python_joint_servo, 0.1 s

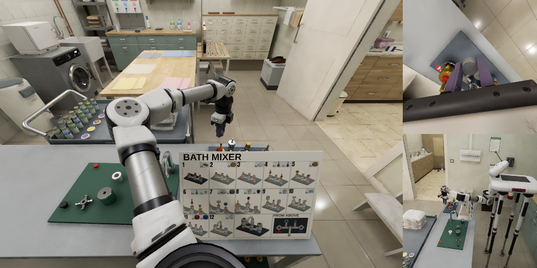R joints -34 107 98 87 73 82 -107, 803 -91 987, 1 -1 -100, 84 -54 1, 29. Torso joints 663. Base. Camera 254 0 1462, 75 0 -66, 0 -100 0
arm.servo_j([-0.597, 1.867, 1.714, 1.513, 1.267, 1.438, -1.875])
arm.gripper.move(0.029)
torso.move(0.663)
base.move(0.000, 0.000, 0.000)

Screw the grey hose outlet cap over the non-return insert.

arm.servo_j([-0.476, 1.905, 1.744, 1.494, 1.228, 1.422, -2.312])
arm.gripper.move(0.021)
